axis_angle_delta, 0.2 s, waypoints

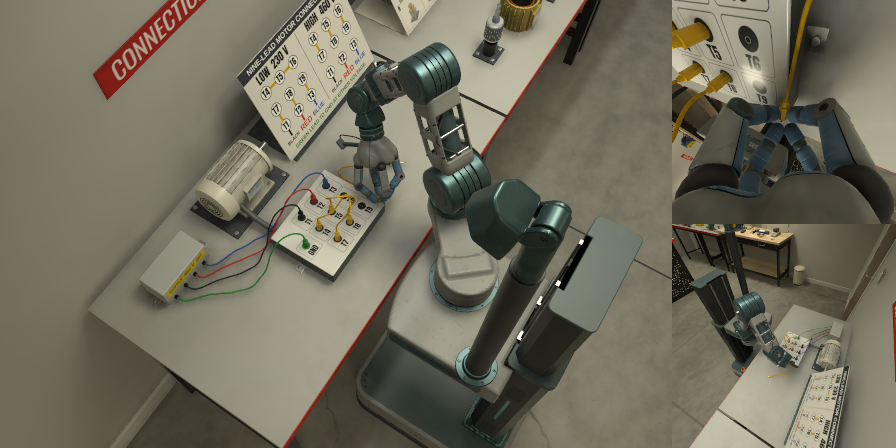R 348 -109 66, -42 39 -82, -65 -76 -3, 13, tips 0 -19 156, 17 0 155, 0 13 153, -12 0 153. Base. Camera -76 613 1539, 29 -36 -89, -83 -55 -5

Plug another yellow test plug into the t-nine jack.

position: 0.2 0.0 -0.1; rotation: -0.04 0.89 0.46 3.3; gripper: 1.4; thumb: 0.0 0.2 -0.1; index: -0.2 0.0 -0.1; middle: 0.0 0.4 0.2; ring: -0.4 0.0 0.2
